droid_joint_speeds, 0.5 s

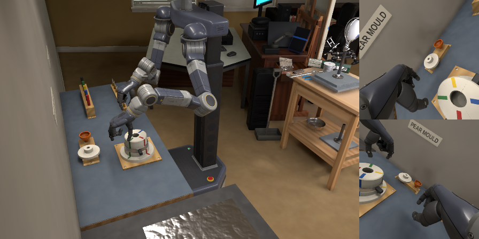R joints -38 33 -24 90 -19 -81 49, 443 187 134, 19 19 -96, 95 21 23, 11, tips 15 28 125, 15 65 126, 7 44 74, -10 40 66, -21 39 59. L joints 74 55 -57 82 63 -73 -33, 528 450 137, 11 9 -99, -94 34 -7, 35, tips 15 -12 124, 15 -81 125, 6 -43 74, -10 -40 66, -22 -39 59. Torso joints 577. Base. Camera 683 1518 885, -32 -79 -53, -93 38 -1

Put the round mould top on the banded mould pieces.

[0.39, -0.34, -0.20, 0.73, -0.22, -0.20, -0.86, 0.89, 0.000, 0.000, 0.000, 0.000, 0.000, 0.000, 0.000, 0.000, 0.000, 0.000, 0.000, 0.000, 0.000, 0.000, 0.000, -0.36, 0.05, -0.16, -0.15, -0.13, 0.36, -0.35, 0.64, 0.000, 0.000, 0.000, 0.000, 0.000, 0.000, 0.000, 0.000, 0.000, 0.000, 0.000, 0.000, 0.000, 0.000, 0.000, 0.000, 0.000, 0.000, 0.000]
